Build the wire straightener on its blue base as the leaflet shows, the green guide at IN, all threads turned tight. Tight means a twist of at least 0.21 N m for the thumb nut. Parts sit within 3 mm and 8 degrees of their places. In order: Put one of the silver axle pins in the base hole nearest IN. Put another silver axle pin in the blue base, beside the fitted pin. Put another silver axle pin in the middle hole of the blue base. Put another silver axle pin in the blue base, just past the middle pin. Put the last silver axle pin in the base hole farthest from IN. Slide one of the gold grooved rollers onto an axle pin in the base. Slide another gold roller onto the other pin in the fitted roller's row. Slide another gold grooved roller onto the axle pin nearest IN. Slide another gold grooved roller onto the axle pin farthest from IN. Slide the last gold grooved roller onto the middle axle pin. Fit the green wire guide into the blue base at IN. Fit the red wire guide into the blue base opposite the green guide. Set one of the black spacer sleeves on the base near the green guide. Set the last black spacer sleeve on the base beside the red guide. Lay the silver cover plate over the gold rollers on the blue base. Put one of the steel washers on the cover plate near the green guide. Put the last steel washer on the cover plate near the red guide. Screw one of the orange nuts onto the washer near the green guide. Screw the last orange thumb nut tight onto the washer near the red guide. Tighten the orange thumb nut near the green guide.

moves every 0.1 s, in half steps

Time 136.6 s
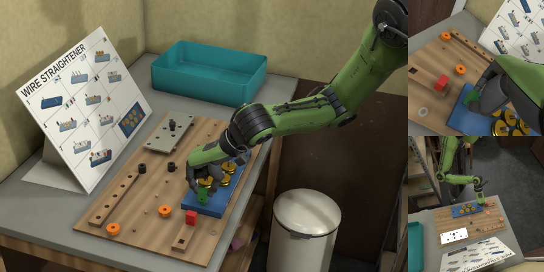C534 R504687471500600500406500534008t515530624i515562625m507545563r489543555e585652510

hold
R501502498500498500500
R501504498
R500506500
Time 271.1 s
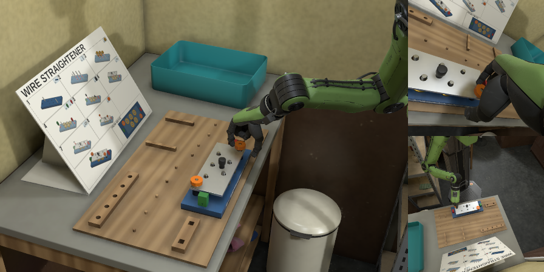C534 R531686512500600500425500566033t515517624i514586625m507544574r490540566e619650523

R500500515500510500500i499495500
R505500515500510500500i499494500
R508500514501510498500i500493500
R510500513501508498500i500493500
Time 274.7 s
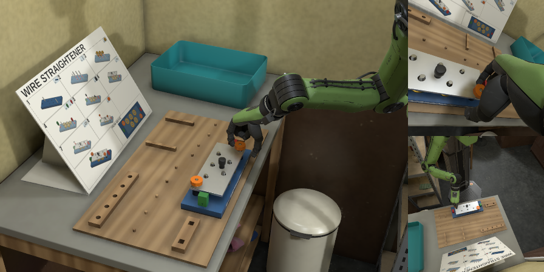C534 R531686513500600500425500566032t515517624i514585625m507544574r490540566e619650523

R503498514500510500500i499494500
R505498515500510500500i500493500
R503500514500510500500i500492500
R499500513501508498500i500492500
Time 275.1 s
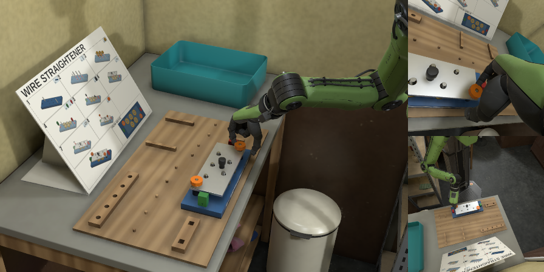C534 R531686515500600500430500571030t515517624i514581625m507544574r490540566e618649525

R497498512501508498500i500492500
R496498509500506500500i500493500
Ri501495500
R501500503500502500500
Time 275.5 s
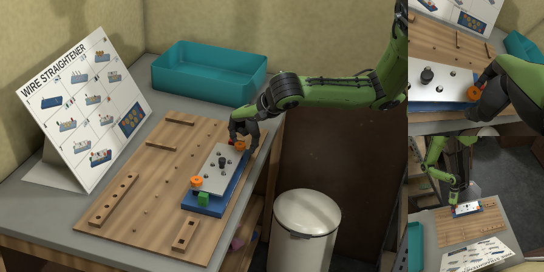C534 R531686517500600500432500573027t515517624i515575626m507544574r490540566e617649525

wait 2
R503500499i500498499
R507500498500498500500
R512500496i500499499
R514500497500498500500
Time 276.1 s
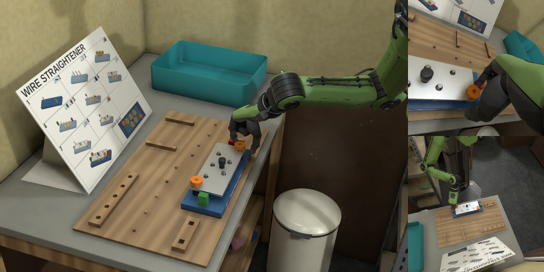C534 R532686516500600500432500573028t515517624i515577625m507544574r490540566e618648526

R514500497i500497500
R514500497
R514500497i500494500
R514500497
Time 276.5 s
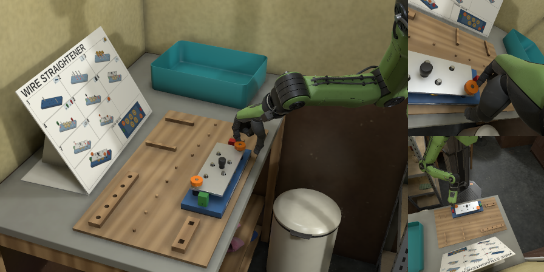C534 R534686516500600500431500573030t515517624i514580625m507544574r490540566e620647527

R515500495500498500500i501492500
R514500492500496500500
R512500492500494500500i501492500
R508500490500494500500
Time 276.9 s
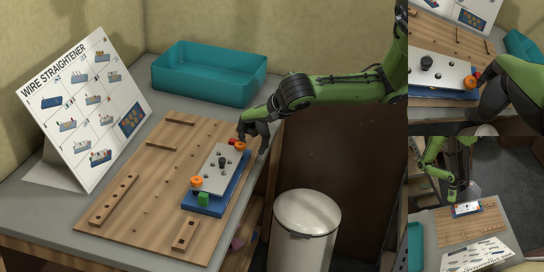C534 R537686516500600500430500571028t515517624i514577626m507544574r490540566e622646528

R507500488500492500500i502493499
R508498486499492502500i502495499
R506498485499490502500
R502500484500490500500
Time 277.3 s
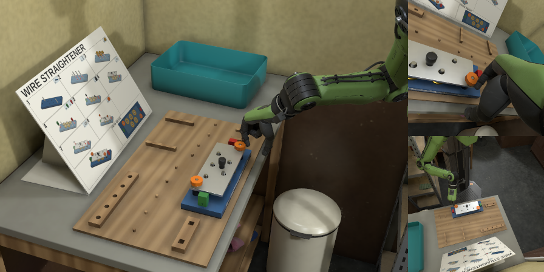C534 R539686514500600500426500568026t515517624i515573625m507544574r490540566e625645529

R498500482500490500500i501499500
R496500483500490500500i501501501
R492500486500490500500i501504501
R491502486499492502500i501505501
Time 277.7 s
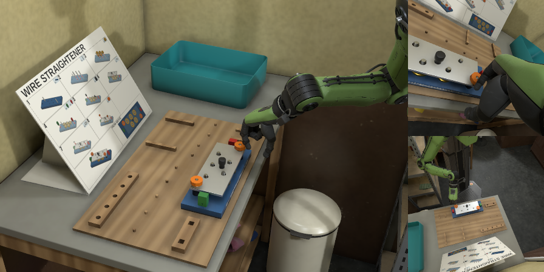C534 R539686512501600501422500563025t515517624i516571625m507544574r490540566e625646527

R488502487499494502500i501506501
R487502490500494500500i500507501
R486502492i500508501
R485502494i500510500
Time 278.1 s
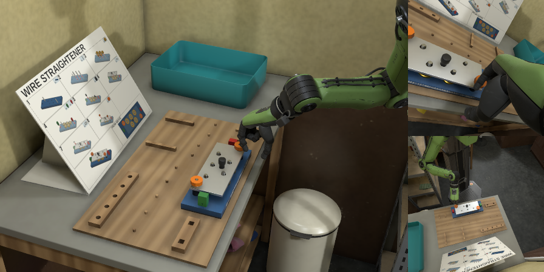C534 R537686510500600500420500560025t515517624i516571625m507544574r490540566e624647525

R484502498i499511500
R483502500i499512500
R484502502i498514501
R485502505500502500500i498515501
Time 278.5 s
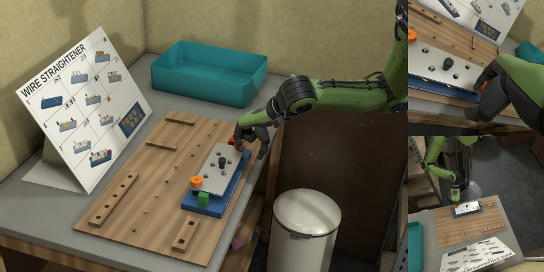C534 R534686509500600500420500560025t515517624i517571625m507544574r490540566e622649523

R487502510500506500500i498516501
R489502513500506500500i497514500
R492502514500508500500i497511500
R496502516500508500500i497506499
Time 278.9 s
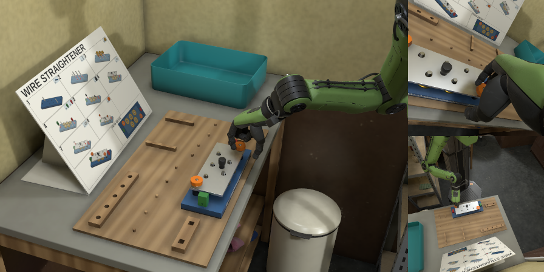C534 R532686510500600500422500562032t515517624i516584626m507544574r490540566e620650523

R499500514500508500500i497502500
R499500514500508500500i498498500
R501500513500510500500i498495500
R503500514500510500500i499494500
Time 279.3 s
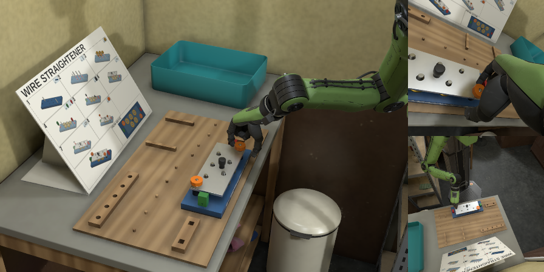C534 R531687513500600500425500567033t515517624i514586626m507544574r490540566e619649524

R506500513500510500500i500493500
R508500512500508500500i500492500
R509498510500508500500i501492499
R512498507500506500500i501491499
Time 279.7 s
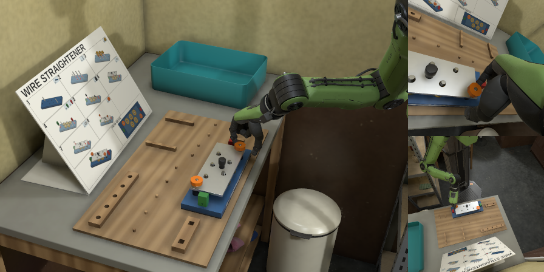C534 R532687515500600500429500571031t515517624i514582626m507544574r490540566e619648526

R513500505500504500500i501491499
R514500501i501491499
R515498500i501491500
R515498495i501491500
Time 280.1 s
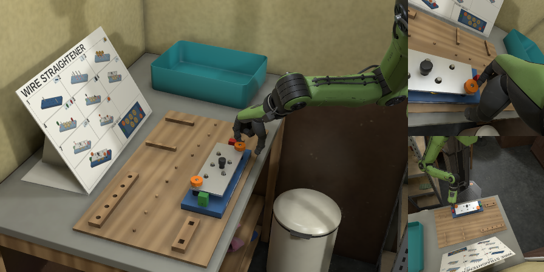C534 R535687516500600500431500572030t515517624i514580625m507544574r490540566e621646527

R514498492500498500500i501490500
R512500492500496500500i501490499
R513500490500494500500i501489499
R511498487500492500500i502489499
